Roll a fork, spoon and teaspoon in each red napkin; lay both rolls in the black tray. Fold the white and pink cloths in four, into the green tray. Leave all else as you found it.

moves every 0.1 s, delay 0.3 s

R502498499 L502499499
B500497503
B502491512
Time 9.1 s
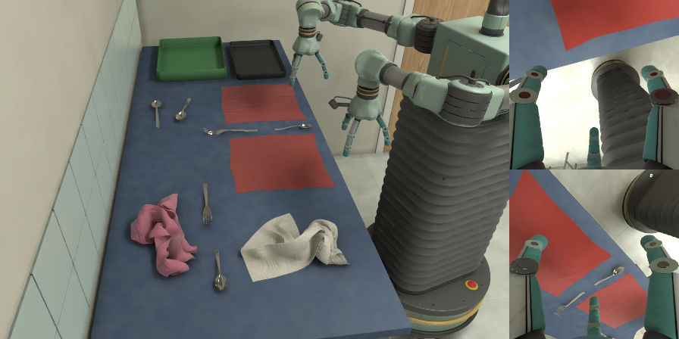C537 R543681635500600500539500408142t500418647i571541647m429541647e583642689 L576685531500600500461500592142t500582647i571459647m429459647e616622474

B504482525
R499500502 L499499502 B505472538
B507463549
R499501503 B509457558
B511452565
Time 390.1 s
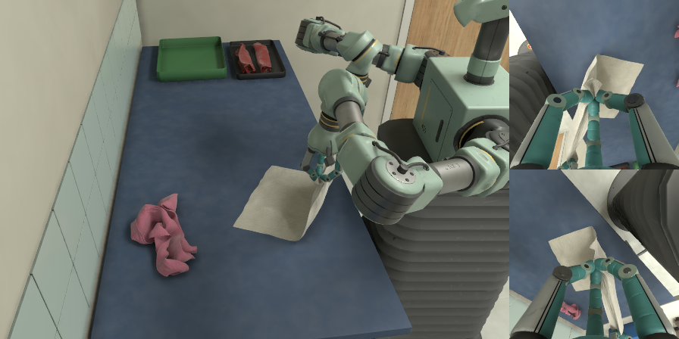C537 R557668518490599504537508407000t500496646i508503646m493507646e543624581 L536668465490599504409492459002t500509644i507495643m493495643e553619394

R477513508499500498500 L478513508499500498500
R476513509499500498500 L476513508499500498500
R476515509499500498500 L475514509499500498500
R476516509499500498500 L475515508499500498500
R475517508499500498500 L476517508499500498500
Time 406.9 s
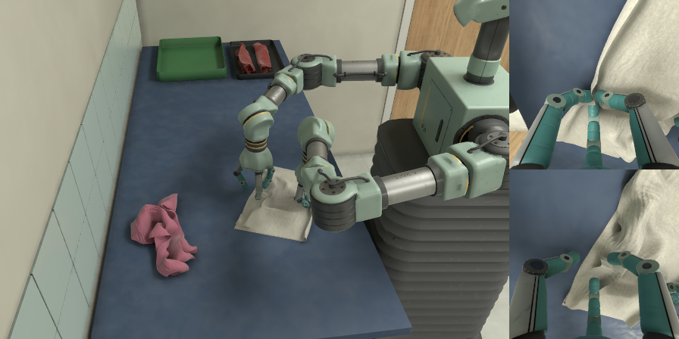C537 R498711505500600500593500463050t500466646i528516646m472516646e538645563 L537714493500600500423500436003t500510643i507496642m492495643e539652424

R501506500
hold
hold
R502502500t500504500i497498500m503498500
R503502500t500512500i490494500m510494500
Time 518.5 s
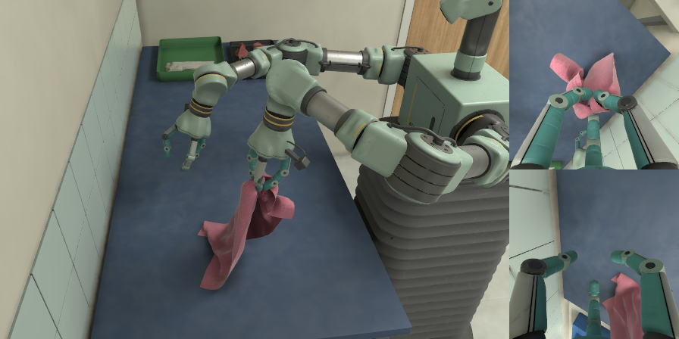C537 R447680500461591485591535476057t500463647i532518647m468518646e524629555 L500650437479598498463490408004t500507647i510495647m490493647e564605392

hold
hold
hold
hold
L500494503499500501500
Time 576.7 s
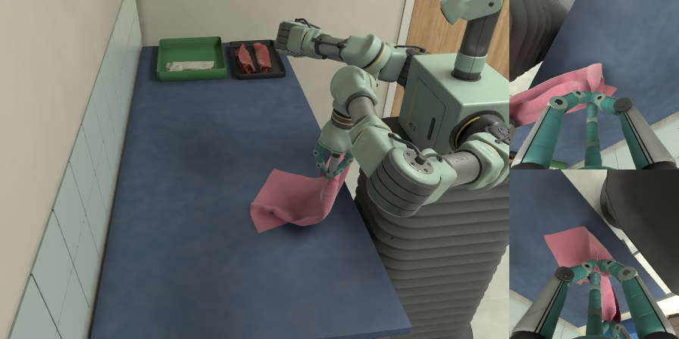C537 R560666508490599504540507409002t500496648i507509649m491507647e526619562 L542666464490599504478502402001t500501646i506492645m489489646e559614393

R486510501499497499500 L493509498
R485510501499497499500 L492510498499500499500
R484511503499497498500 L491511500499500499500
R482513505499497498500 L491513502499500498500
R481514506499496498500 L491514504499500498500
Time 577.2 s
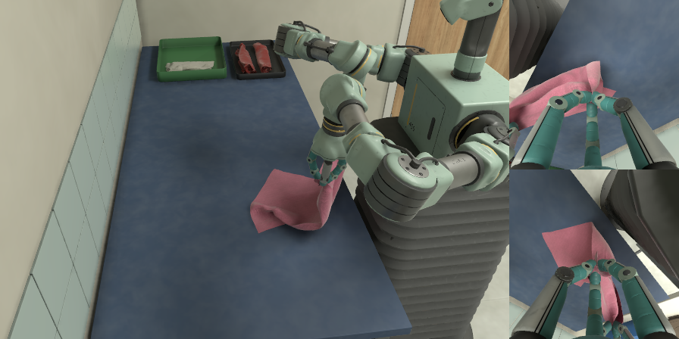C537 R554670508493600503543506410002t500496648i507509649m491507647e526622566 L539670463493600503478501402001t500501646i506492645m489489646e558617394

R480515507499495498500 L492515505499500498500
R479515508499494497500 L491516505499500498500
R478516509499493497500 L491517506499500497500
R477517510499493498500 L491517506
R477519509499493499500 L491518507499500498500
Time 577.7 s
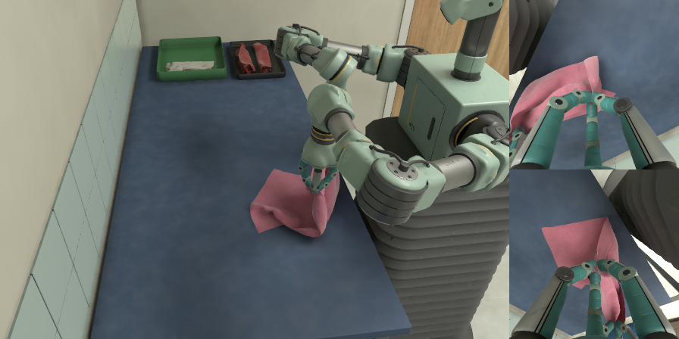C537 R545677510496600502548503412002t500496648i507509649m491507647e526627574 L534677464496600501478501402001t500501646i506492645m489489646e556620396

R477520509500493499500 L491518507
R478520508500493500500 L492518506
R479520507500493500500 L493518505
R481521507500493501500 L494518505
R482521506500493501500 L494517505
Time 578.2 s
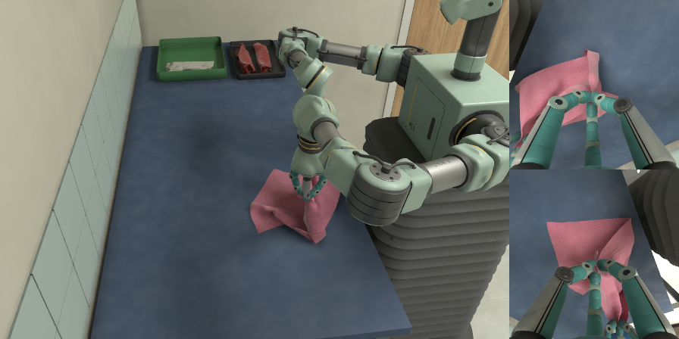C537 R534685514500600500558500418002t500496648i507509649m491507647e528632583 L530685467500600500478500402001t500501646i506492645m489489646e552625400

R483520506500493501500 L494516505
R484519506500494500500 L494515505
R486518505500495500500 L495515504
R488517504500495500500 L496514504
R490516503500495500500 L496512503
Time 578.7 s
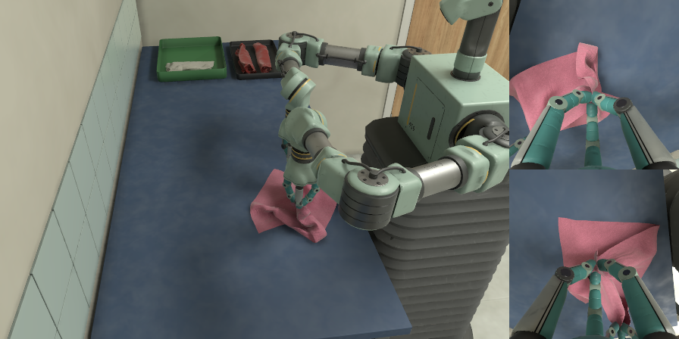C537 R525696517500600500566500425002t500496648i507509649m491507647e529637587 L526694469500600500478500402001t500501646i506492645m489489646e549631403

R491515503500495501500 L496511503
R492514503500496501500 L497510503
R493513502500497501500 L498510503
R493512502500497500500 L498510502
R494511502500497500500 L497508502
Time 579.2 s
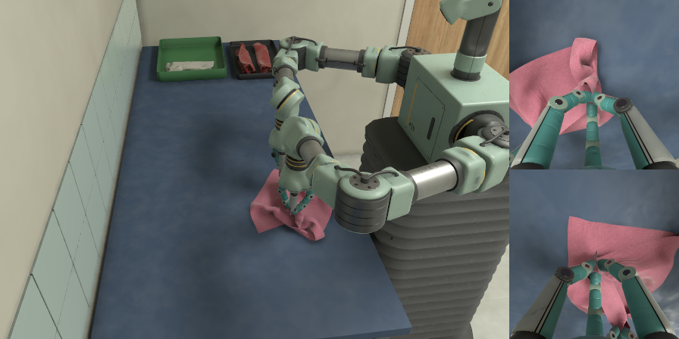C537 R518705519500600500573500432002t500496648i508509649m491507647e529642588 L523701471500600500478500402001t500501646i506492645m489489646e547636406

R497507501 L498505501
hold
hold
R501498500
hold
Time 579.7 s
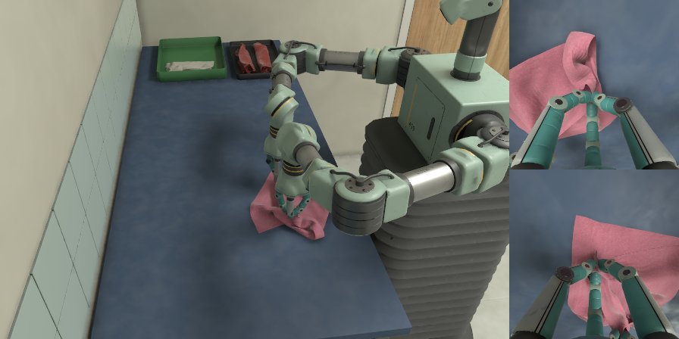C537 R515710520500600500576500435002t500496648i508509649m491507647e530644588 L522705472500600500478500402001t500501646i506492645m489489646e547638407

Lt500482488i480515484m522517484
R501499500 L501498500t500493494i489510491m513512490
L501497500t500515500i508499499m496502498
L501496500t500529501i521492501m484494500
L501496500t500528501i523489502m482491501
L501496500t500519500i517491502
L501496500t500507500i507496501m494497501
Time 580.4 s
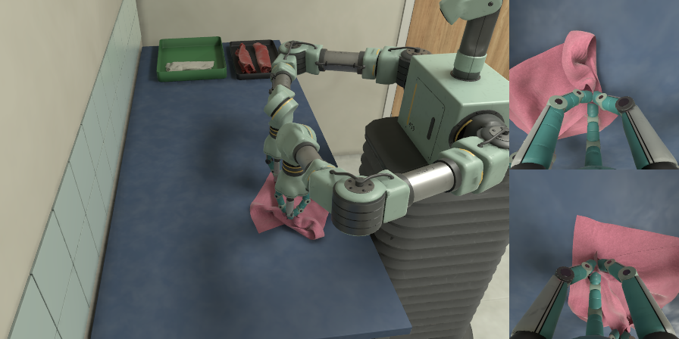C537 R515710520500600500576500435002t500496648i508509649m491507647e530644588 L522705472500600500478500402003t500505645i507494644m488492645e547638407

L501495500
hold
L502496500
L502496499
L501496499
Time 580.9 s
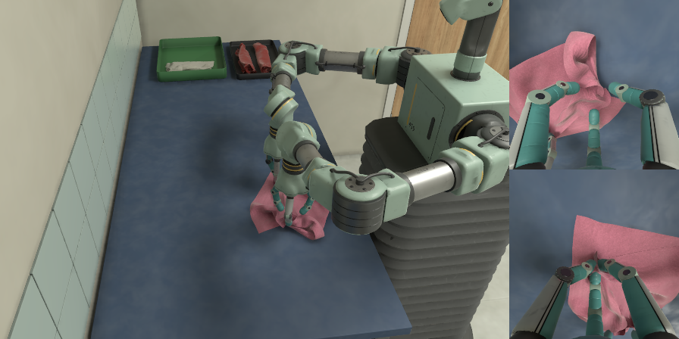C537 R515710520500600500576500435002t500496648i508509649m491507647e530644588 L522704472500600500478500402051t500533647i529483647m471483647e547637407

L501496500
L501496500
L502496500
hold
hold
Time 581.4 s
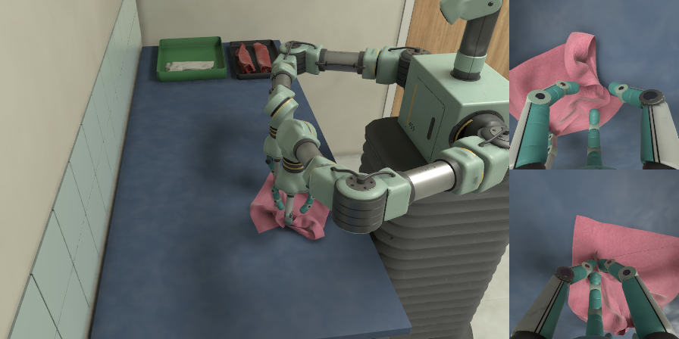C537 R515710520500600500576500435002t500496648i508509649m491507647e530644588 L522703472500600500478500402051t500533647i529483647m471483647e547637407

hold
L499493499500500501500
L497486499499501503500
L496479498499502505500
L495478498499502506500
L490480497498502507500
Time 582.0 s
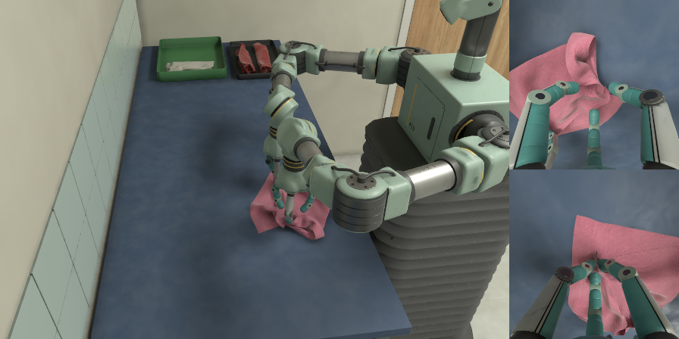C537 R515710520500600500576500435002t500496648i508509649m491507647e530644588 L522702472500600500478500402051t500533647i529483647m471483647e547636407

L483485496498503508500e500484504
L475493496497503510500e499491504
L468501496497503511500e497497507
L465506496497502512500
L465507495497502513500
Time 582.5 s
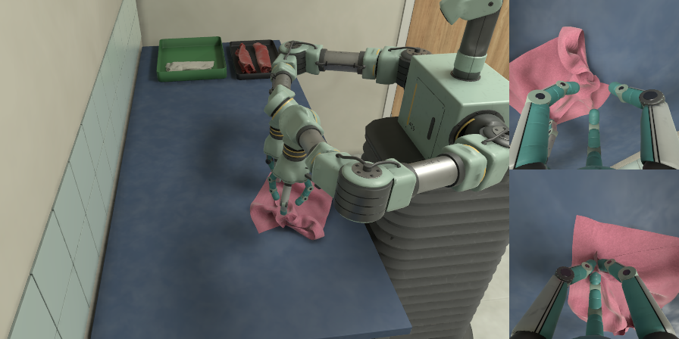C537 R515710520500600500576500435002t500496648i508509649m491507647e530644588 L517693471490599498475495403051t500533647i529483647m471483647e547629406

L469508496497502512500
L475510496497502510500
L484514498
L492518499499501503500
L498519500
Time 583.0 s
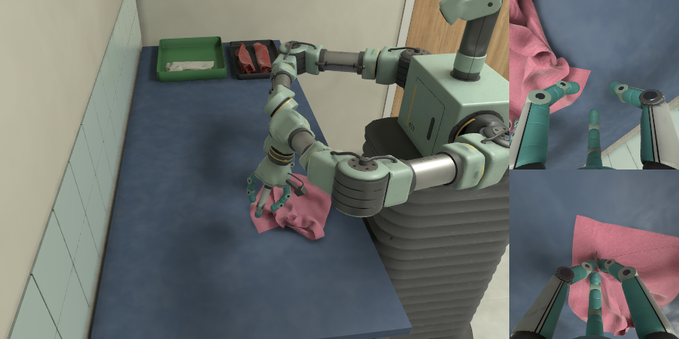C537 R515710520500600500576500435002t500496648i508509649m491507647e530644588 L501695469472596494473486405051t500533647i529483647m471483647e546629409

L501518500
L502510500
hold
hold
hold
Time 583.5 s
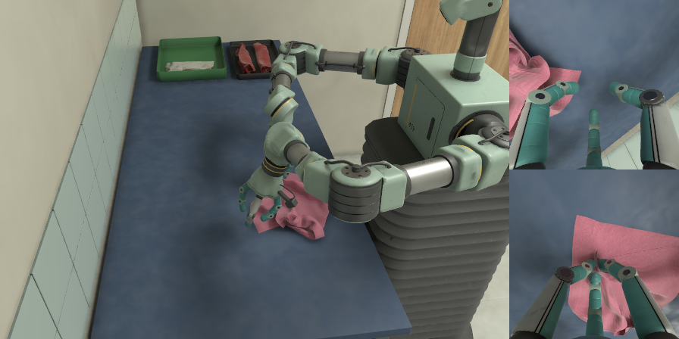C537 R515710520500600500576500435002t500496648i508509649m491507647e530644588 L496704468467594492473483405051t500533647i529483647m471483647e545635410

L501501500
L500504499
L500508499
L501509499
L501511500
L501511500
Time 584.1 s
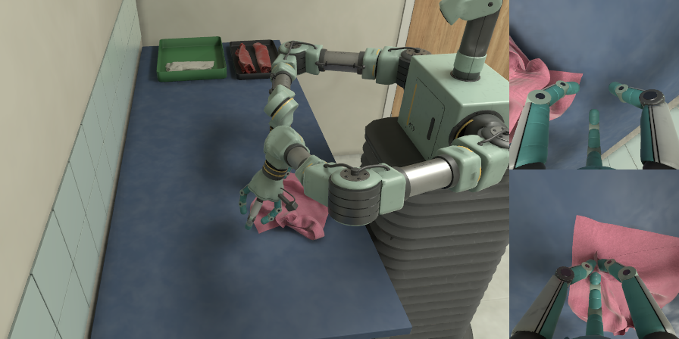C537 R515710520500600500576500435002t500496648i508509649m491507647e530644588 L496706468467594492473483405051t500533647i529483647m471483647e545636410

L501509500
L501506499
L501503499
hold
hold
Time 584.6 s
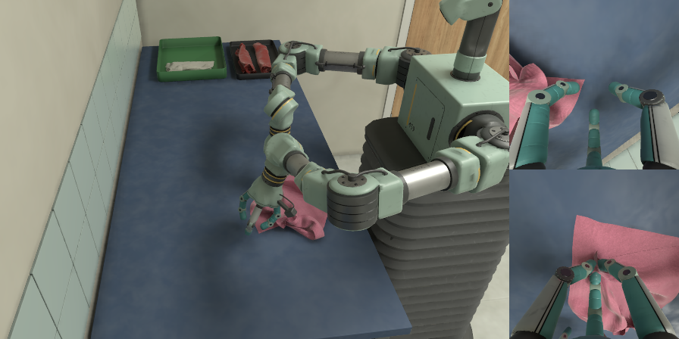C537 R515710520500600500576500435002t500496648i508509649m491507647e530644588 L496711468467594492473483405051t500533647i529483647m471483647e545639410

L498500499
L496500498
L494500498
L493500498i502499501
L491500498
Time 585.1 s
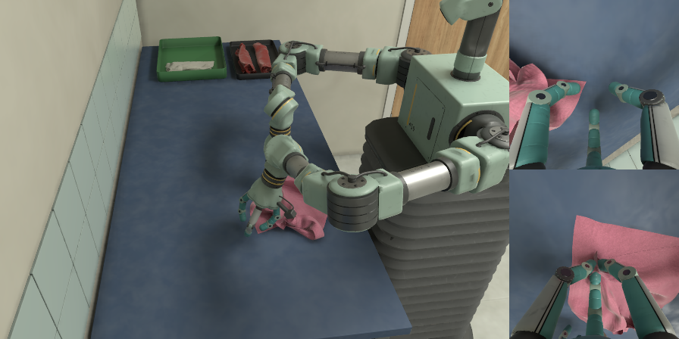C537 R515710520500600500576500435002t500496648i508509649m491507647e530644588 L495712468467594492473483405050t500533647i528484646m471483647e545640410

L490500497
L488500497i503499501
L487500497
L486500498
L486500499
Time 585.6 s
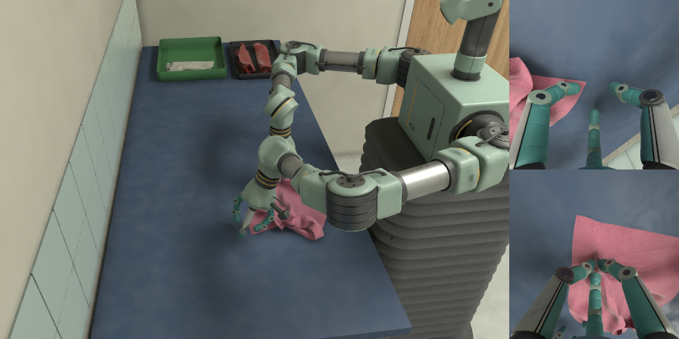C537 R515710520500600500576500435002t500496648i508509649m491507647e530644588 L491712467467594492473483405050t500533647i528484646m471483647e545640411

L486500500i503498501
L486500500
L487500500
L488500501
L490500501
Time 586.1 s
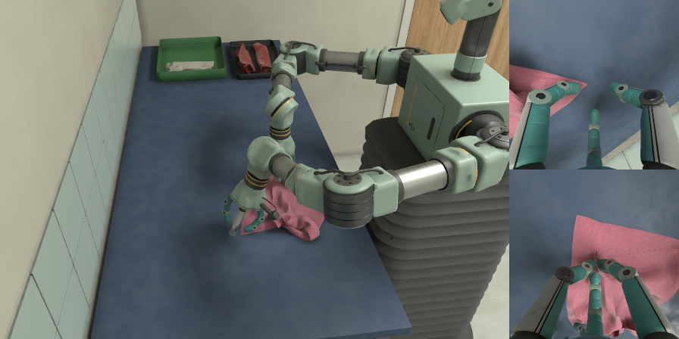C537 R515710520500600500576500435002t500496648i508509649m491507647e530644588 L484712466467594492473483405050t500533647i528484646m471483647e544641414

L491500501i503498502
L492500500
L494500500i503497502
L496501500
hold
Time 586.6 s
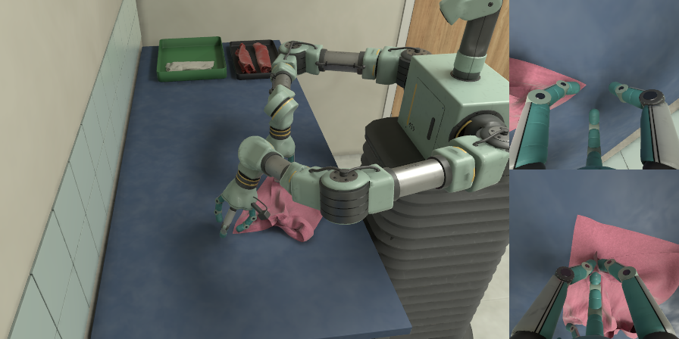C537 R515710520500600500576500435002t500496648i508509649m491507647e530644588 L479711467467594492473483405050t500533647i529484647m471483647e542642418

Li502498501
hold
L501501500500500501500
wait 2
L502494499
L502487499
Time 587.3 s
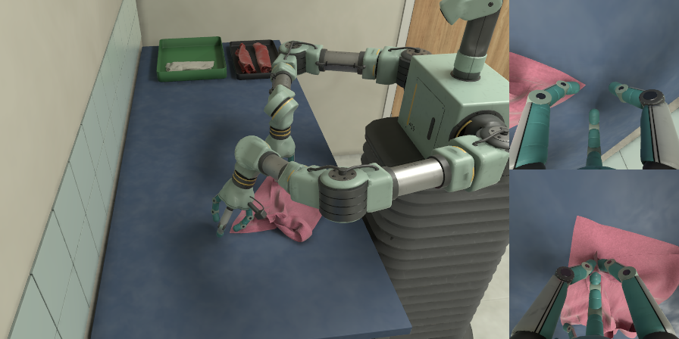C537 R515710520500600500576500435002t500496648i508509649m491507647e530644588 L477711467467594492473483405050t500533647i529484647m471483647e542642419

L502478500i502498500
L503473500500500500500i499501499
L510472501501502497500
L518473502501504494500i498501499
L526473503501505492500
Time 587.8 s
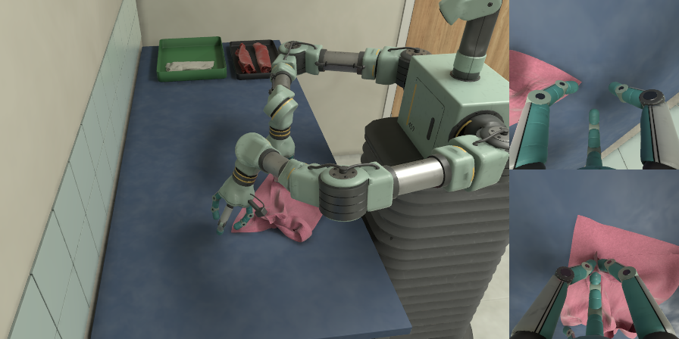C537 R515710520500600500576500435002t500496648i508509649m491507647e530644588 L477708467467594492473483405052t500533647i531482648m471483647e542640418

L531474503501506490500i499501500
L533476503501507490500
L532477503501507490500
L528479503501506491500
L525481503501505492500
